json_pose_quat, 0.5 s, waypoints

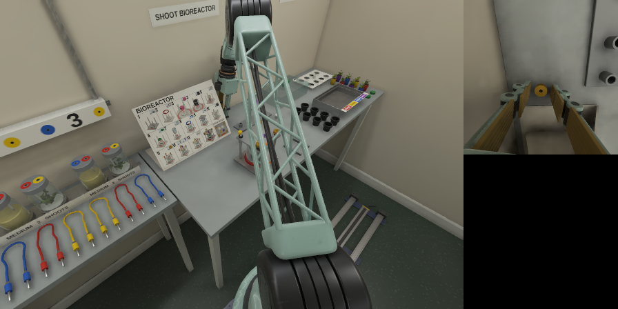R 870 -514 28, 2 16 -99, -99 17 0, 46. Base. Camera 41 155 738, 54 -48 -69, -67 -74 0
{"arm": {"position": [0.870, -0.514, 0.028], "rotation": [0.059, -0.641, 0.763, 0.052], "gripper": 0.046}, "base": [0.000, 0.000, 0.000]}

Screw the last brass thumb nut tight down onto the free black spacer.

{"arm": {"rotation": [0.059, -0.641, 0.763, 0.051], "gripper": 0.024}}
